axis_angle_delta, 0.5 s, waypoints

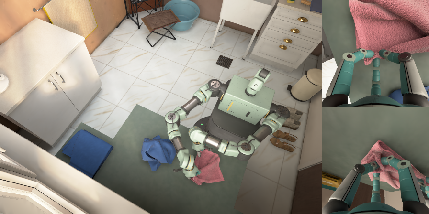R 584 -106 846, 0 29 -96, -100 -1 0, 14, tips 0 5 143, 15 12 144, -16 13 144. L 411 -125 840, 1 30 -96, 93 36 12, 11, tips 0 18 145, 13 -6 143, -8 -2 142. Base. Camera 903 -171 2183, -44 -23 -87, -47 88 0

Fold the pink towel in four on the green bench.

right position: 0.1 0.1 0.0; rotation: 0.14 -0.69 -0.71 0.2; gripper: 2.1; thumb: 0.0 2.1 -1.8; index: -3.0 -2.0 -2.2; middle: 2.7 -1.9 -2.0
left position: -0.1 0.0 0.1; rotation: -0.25 0.86 -0.44 0.3; gripper: 5.2; thumb: 0.0 1.6 0.2; index: 1.7 -1.1 0.4; middle: -2.2 -1.5 0.5
base: 0.0 0.0 0.0
